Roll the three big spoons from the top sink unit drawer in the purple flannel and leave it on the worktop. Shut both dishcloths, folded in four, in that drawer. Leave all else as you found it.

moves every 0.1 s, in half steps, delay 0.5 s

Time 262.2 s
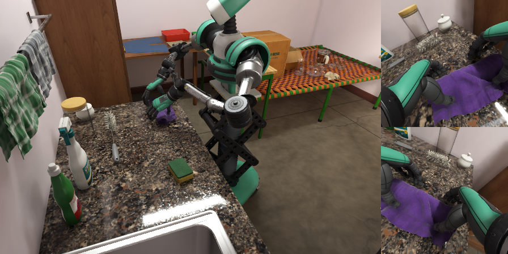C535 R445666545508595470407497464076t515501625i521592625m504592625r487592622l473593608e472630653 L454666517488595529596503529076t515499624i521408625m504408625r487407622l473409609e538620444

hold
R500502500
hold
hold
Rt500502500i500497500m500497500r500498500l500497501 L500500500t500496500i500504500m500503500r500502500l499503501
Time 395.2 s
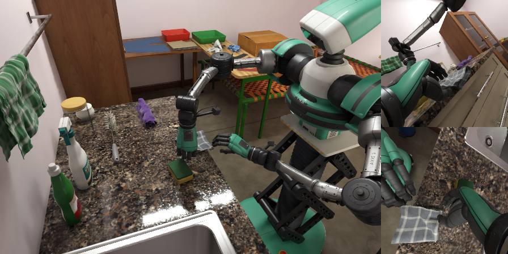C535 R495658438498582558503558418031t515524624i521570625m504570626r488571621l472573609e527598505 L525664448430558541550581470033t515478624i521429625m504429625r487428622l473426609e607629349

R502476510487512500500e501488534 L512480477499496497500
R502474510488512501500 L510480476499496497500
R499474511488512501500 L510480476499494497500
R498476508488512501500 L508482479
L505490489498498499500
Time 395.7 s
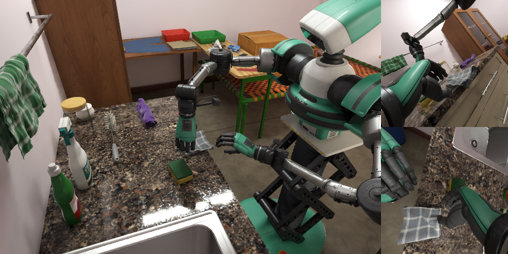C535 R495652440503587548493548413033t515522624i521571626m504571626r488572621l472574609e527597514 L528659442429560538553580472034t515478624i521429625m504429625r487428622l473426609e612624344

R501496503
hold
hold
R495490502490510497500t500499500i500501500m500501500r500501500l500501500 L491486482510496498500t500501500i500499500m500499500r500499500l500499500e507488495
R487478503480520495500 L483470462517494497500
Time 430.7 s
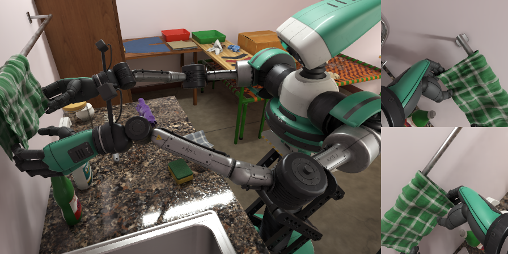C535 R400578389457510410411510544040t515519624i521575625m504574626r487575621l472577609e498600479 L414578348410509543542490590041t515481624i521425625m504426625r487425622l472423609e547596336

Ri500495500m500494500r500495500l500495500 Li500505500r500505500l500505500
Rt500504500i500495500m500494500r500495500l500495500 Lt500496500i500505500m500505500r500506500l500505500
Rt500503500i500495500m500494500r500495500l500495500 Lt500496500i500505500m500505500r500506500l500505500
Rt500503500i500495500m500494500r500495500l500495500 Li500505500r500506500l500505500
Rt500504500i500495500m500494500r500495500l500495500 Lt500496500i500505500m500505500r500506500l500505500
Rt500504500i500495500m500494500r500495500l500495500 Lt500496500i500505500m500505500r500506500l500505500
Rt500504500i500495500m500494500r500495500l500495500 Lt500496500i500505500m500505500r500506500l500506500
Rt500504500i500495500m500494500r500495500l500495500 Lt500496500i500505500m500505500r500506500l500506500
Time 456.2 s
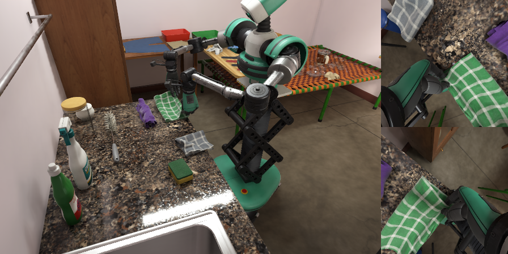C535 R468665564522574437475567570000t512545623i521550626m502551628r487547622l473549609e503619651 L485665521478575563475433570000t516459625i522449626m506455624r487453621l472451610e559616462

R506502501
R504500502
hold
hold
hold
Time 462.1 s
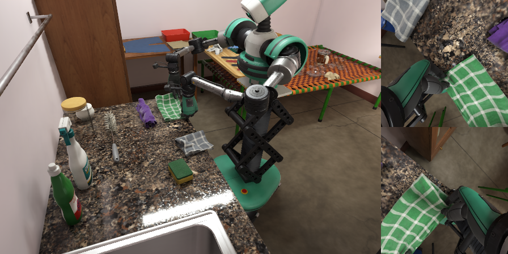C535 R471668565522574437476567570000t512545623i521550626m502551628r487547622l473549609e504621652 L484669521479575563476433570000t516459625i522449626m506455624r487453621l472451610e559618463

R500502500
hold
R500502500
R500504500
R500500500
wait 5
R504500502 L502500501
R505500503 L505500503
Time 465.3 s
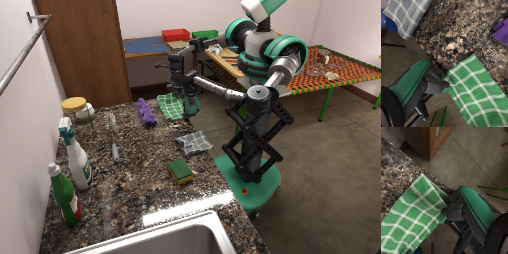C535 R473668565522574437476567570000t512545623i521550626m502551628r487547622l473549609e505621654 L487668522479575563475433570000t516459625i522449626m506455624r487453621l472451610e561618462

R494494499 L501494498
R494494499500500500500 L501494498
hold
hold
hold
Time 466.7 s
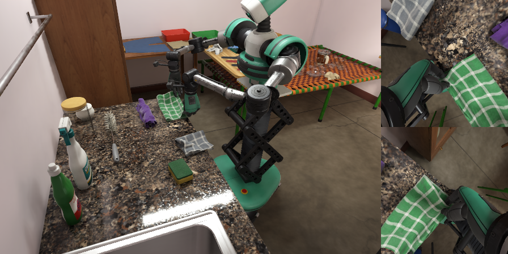C535 R471665565522574437475567570000t512545623i521550626m502551628r487547622l473549609e504620653 L487666522479575563476433570000t516459625i522449626m506455624r487453621l472451610e561617461

Rt503482502i499516500m502513499r500517500l500519500 Lt499514500i499486500m499478503r500486500l500482500
Rt504479502i499516499m501512499r501508499l501514500 Lt499518501i499485499m498479502r501491499l501487499
Ri500511500m501508499r501507500l501507500 Lt499514501i500490499m499489500r500491500
Rt500495500i500503500m501504499 Lt500505500i500497499m500498499
Rt499500500m501501500 Li500501500
Lt500499500r500499500
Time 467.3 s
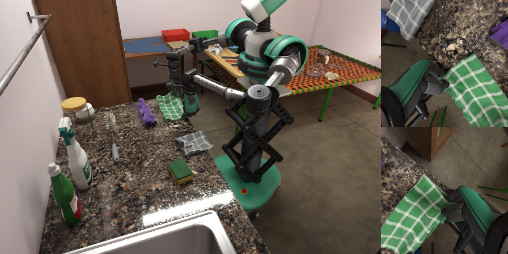C535 R471665565522574437476567570000t512543622i521554625m503557626r487557622l471558609e504620653 L487666522479574563476433570000t516459623i522444626m505447624r487444622l471439611e560617461

Lt500499500m500501500
Rt500501500
hold
hold
R497498510 L505498489
R494498521 L510496480501498503500
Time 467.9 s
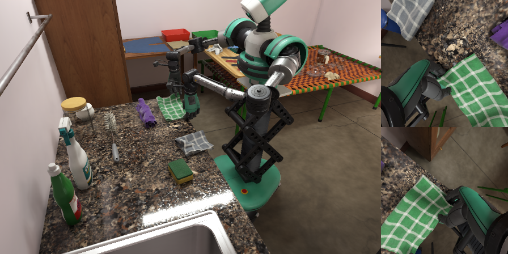C535 R471665565522574437475567570024t515527624i521567625m504567625r488567622l472568609e504620653 L487666522479575563475433570025t515473624i521434625m504434625r487433622l472431609e561617461

R493498528 L514496476
R495498529t500499500i500501500m500501500r500501500l500501500 L514496476t500501500i500499500m500499500r500499500
R493498528 L513496475
R494498526 L512496477
R494496526l500501500 L512496477
R494494526 L512494477
R493492528 L513492478
R494492526 L513490478
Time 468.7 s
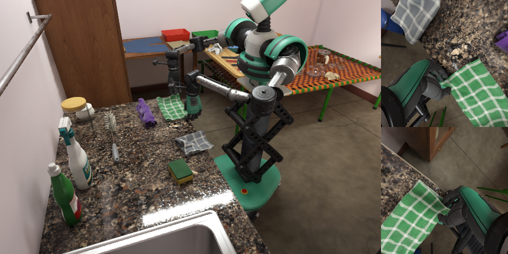C535 R470665569522574437476567570024t515527624i521567625m504567625r488567622l472568609e506619657 L489666518477574563476433570025t515473624i521434625m504434625r487433622l472431609e565617458

R494492526 L512490477
R493494523 L512492477
R495496515 L507496486
R499498506
hold
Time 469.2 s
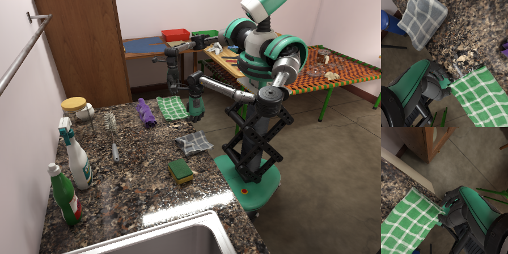C535 R468664576522574437475567570026t515526624i521568625m504567625r488568622l472570609e508617661 L492664511477574563476433570026t515474624i521433625m504433625r487432622l472431609e570616455

hold
R502500501499502502500t500497500i500503500m500503500r500503500l500503500 L494492508494512504500t500502500i500498500m500498500r500498500l501497500
R504500502498504504500t500491500i500508500m500508500r500509500l500509500 L485484517486524506500
R504500504t500491500i500509500m500509500r500509500l500509500 L480482521483530507500l500498500e467484512
R504500504499502502500 L480482521483530507500
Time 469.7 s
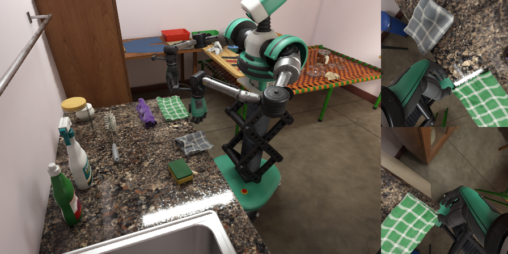C535 R467663582522574437475567570026t515526624i521568625m504567625r488568622l472570609e510616664 L494663506477574563476433570026t515474624i521433625m504433625r487432622l472431609e573615453

R504500504498504504500 L481482520483530507500
R505500503 L483482521485528508500
R505500503498502504500 L482482522485528508500
R505500503498504504500 L482484522485530508500
R504500504 L480482521483530507500
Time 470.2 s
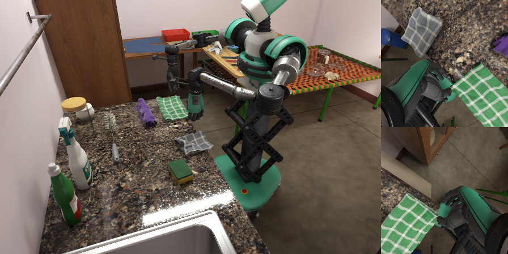C535 R467663582520574436476567570041t515519624i521575625m504575625r488576622l472578610e511616666 L492660509484579559491439579030t515476624i521431625m504431625r487430622l473428609e569613455

R505500503499502502500 L481482520483528507500
R505500503498504504500 L481482520484528510500
R505500503 L483484521484530510500
R505500503498502504500 L484482523485530508500
R504502504498502504500 L482482522483528507500
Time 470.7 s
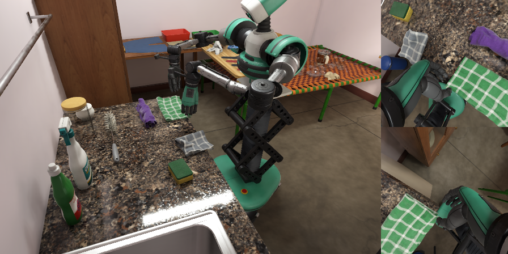C535 R469663583515574434476567570045t515517624i521577625m504577625r488577622l472579609e513615668 L487656515494586550517451586030t515476624i521431625m504431625r487430622l472428609e562610458

R504502504498504504500 L482482522483528507500e478478516
R504500504 L483484521485530508500
R505500503501504503500 L483488521487532507500
R505500503500504504500 L484494519492532507500
R505500503 L484498519492532507500
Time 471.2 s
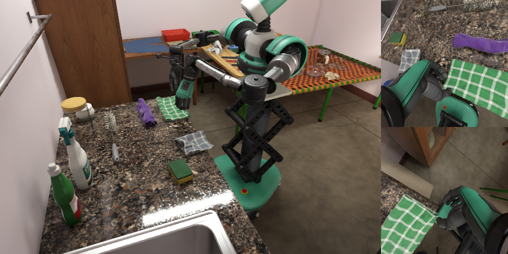C535 R470663584512573433475567570045t515517624i521577625m504577625r488577622l472579609e514614670 L483652520499593538543467584030t515476624i521431625m504431625r487430622l472428609e556607463

R504500504498502504500 L486500520494532508500
R505500503498504504500 L484500519495532506500
R505500503 L484500519495534506500
R505500503499502502500 L484500519493534505500
R504500504498502504500t500497500i500502500m500502500r500503500l500503500 L484500519493532505500e496494504
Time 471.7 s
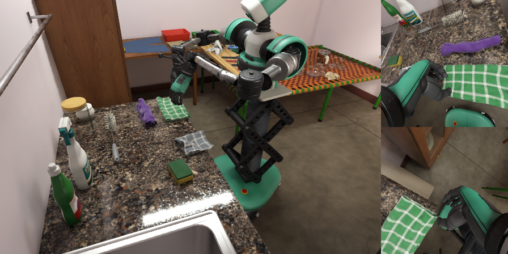C535 R471664585507574433476567570045t515517624i521577625m504577625r488577622l472579609e516614672 L478649524501596527565479573030t515476624i521431625m504431625r487430622l472428609e551603466

R504500504498504504500t500494500i500505500m500506500r500506500l500506500 L486500520495532506500e496492503
R504502502i500505500 L486500520495532506500
R502502501499502502500 L492502512496520504500
hold
L500500500502500501500
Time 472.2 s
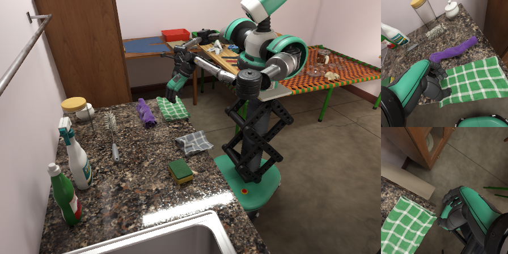C535 R472664585504573432476567570045t515517624i521577625m504577625r488577622l472579609e518613674 L474649529503598519587487548030t515476624i521431625m504431625r487430622l472428609e550603467

hold
L500498500500502500500
R503500499 L495498506499512502500
R504502500499502502500 L488498514496524504500
R504502500 L484500519495532506500
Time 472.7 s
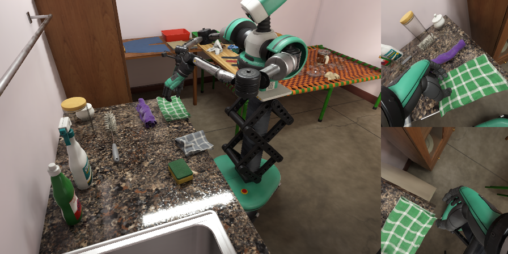C535 R472664586501572431476567570056t514511624i521582625m504583625r488583622l472585609e519612675 L471649532503599515594492533030t515476624i521431625m504431625r487430622l472428609e549602468

R504502502500504504500 L484500519495534506500
R504502502 L486500520495534506500
R502502501498504504500 L486500520493534505500
R503502499 L486502520493534505500
R503502499498502504500 L484502519495532506500e494496508
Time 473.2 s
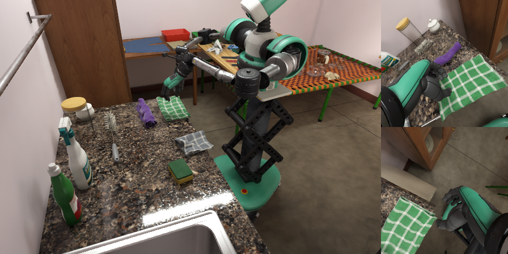C535 R473664586500572431476567570056t514511624i521582625m504583625r488583622l472585609e519612675 L470649534503599513598494521030t515476624i521431625m504431625r487430622l472428609e549603468

R502502501500504504500 L484500519494532508500
R502502501 L486500520494532508500
R504504502499502502500 L487502521495534506500
R504502502498504504500 L487504518496534503500
R502502501498504504500 L486506520497534501500
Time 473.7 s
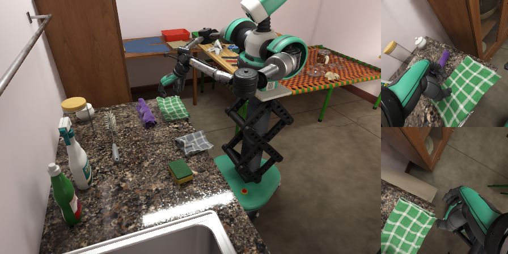C535 R473665586496571430476567570056t514511624i521582625m504583625r488583622l472585609e520612676 L465650539501600507600500490030t515476624i521431625m504431625r487430622l472428609e548603470

R502502501498502504500 L487510522499534502500
R502502501498502504500 L487510522499534502500
R503502499498504504500 L487510521500534500500
R503502499 L487510521500534500500
R502502501499504502500 L487512521500534500500
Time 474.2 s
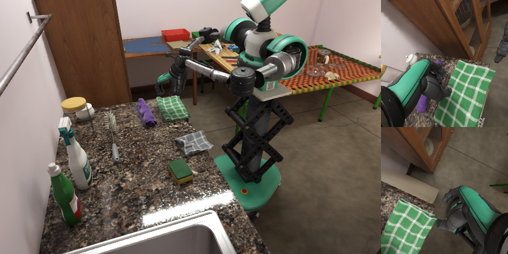C535 R473666586491571430476567570056t514511624i521582625m504583625r488583622l472585609e521611677 L461650544498600502592503461030t515476624i521431625m504431625r487430622l472428609e546603473

R502502501498504504500 L487512522500536500500
R504502502 L487512522500536500500
R504502502500502504500 L486512520498534499500
R502502501500502504500 L486510520498534499500
R503502499498504504500 L487512521500534500500
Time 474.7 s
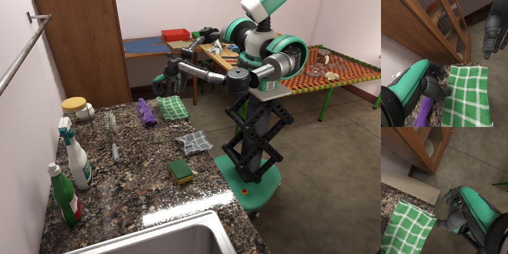C535 R474666586488570429476567570056t514511624i521582625m504583625r488583622l472585609e522611678 L458653549498600502577503437030t515476624i521431625m504431625r487430622l472428609e542606478

R503502499 L487514521500534500500
R502502501499504502500 L488526519499528502500e480502553
R502502501498504504500 L491534518499522502500e486500546
L495526511e490500529
L498508504500504500500
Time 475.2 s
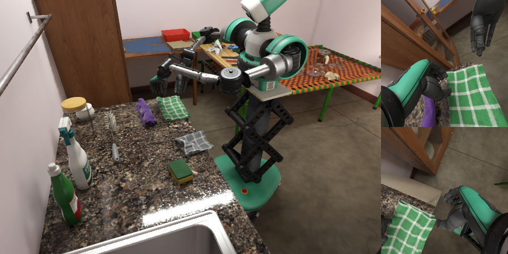C535 R474667587483568429475567570056t514511624i521582625m504583625r488583622l472585609e523611679 L454656556500600502551502414030t515476624i521431625m504431625r487430622l472428609e537610489

hold
hold
R502500501 L500508500
L499518502
L498524504497500501500e497500510
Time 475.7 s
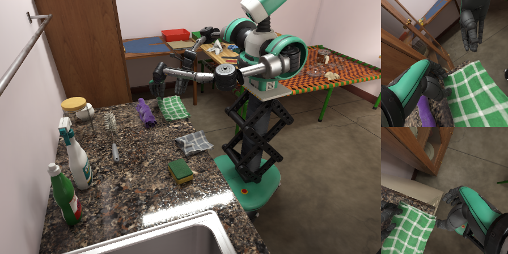C535 R474668587480567429476567570056t514511624i521582625m504583625r488583622l472585609e524611679 L452663560500600502533501406030t515476624i521431625m504431625r487430622l472428609e533611502

L496522503e497496510
L498514499
hold
hold
L500498500
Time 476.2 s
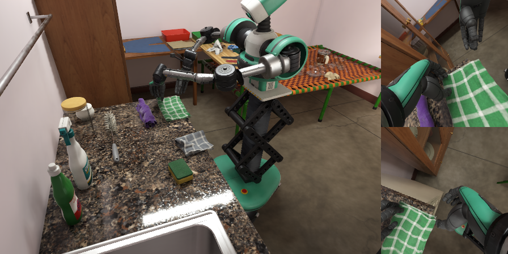C535 R474668587480567429476567570056t514511624i521582625m504583625r488583622l472585609e524611679 L452665560500600502533502406030t515476624i521431625m504431625r487430622l472428609e533612502

hold
L500500500
L500502500
L500504500
L500504500
L500504500
L500504500
